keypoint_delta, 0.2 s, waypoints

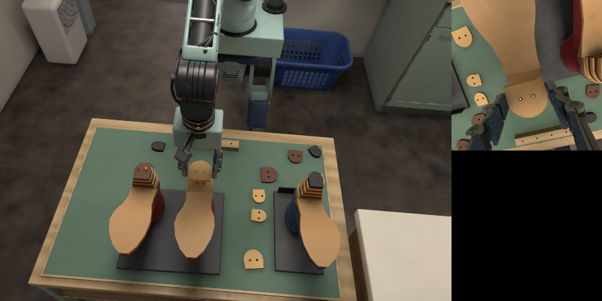R -29 687 432, 0 100 0, -100 0 4, 58. Base. Camera 932, 4 82 58, 100 -5 0

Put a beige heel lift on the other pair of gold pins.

R500511500489500500511500499 B500500500
